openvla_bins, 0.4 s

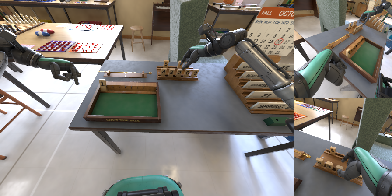R 196 -179 532, -45 56 70, 3 -77 63, 15, tips 15 26 124, 15 69 126, 6 43 74, -10 40 66, -22 39 59. L -316 -68 437, 50 83 24, -58 53 -62, 0, tips 21 -44 81, 18 -48 125, 6 -43 74, -10 -40 66, -22 -39 60. Base. Head -5 33. Camera 387, 3 -63 -77

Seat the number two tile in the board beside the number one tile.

127 137 140 128 128 125 33 128 130 128 128 125 128 128 128 128 128 128 128 128 128 128 128 128 128 128 128 128 0 128 128 128 128 128 128 128 128 128 128 128 128 128 128 128 128 128 128 128 128
